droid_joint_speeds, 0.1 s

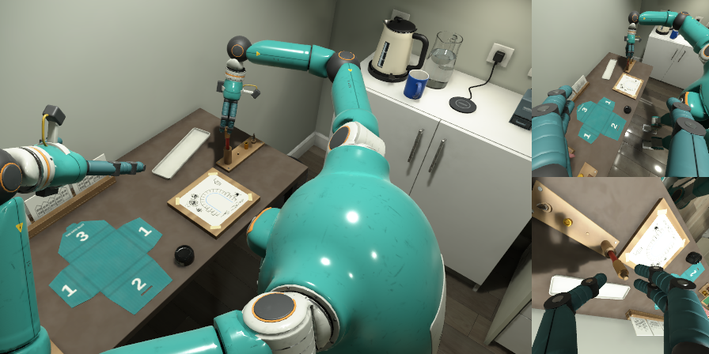R joints 51 90 -34 89 -68 85 79, 455 -424 161, 3 35 -94, -41 86 30, 38, tips 0 -28 145, 12 27 147, -12 26 146. L joints 85 62 -7 100 -63 94 -102, 422 134 500, 13 -80 -59, -99 -15 -3, 126, tips 0 75 145, 12 -74 147, -12 -74 147. Torso joints 461. Base. Camera -18 533 999, 23 -67 -70, -93 -37 5

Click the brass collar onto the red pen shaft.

[-0.35, 0.43, 0.18, -0.13, 0.28, -0.08, -0.73, 0.70, 0.000, 0.000, 0.000, 0.000, 0.000, 0.000, 0.000, 0.000, 0.000, 0.01, 0.00, 0.00, 0.01, 0.00, 0.00, 0.01, 0.00, 0.000, 0.000, 0.000, 0.000, 0.000, 0.000, 0.000, 0.000, 0.000, 0.000, 0.000, 0.000, 0.00]
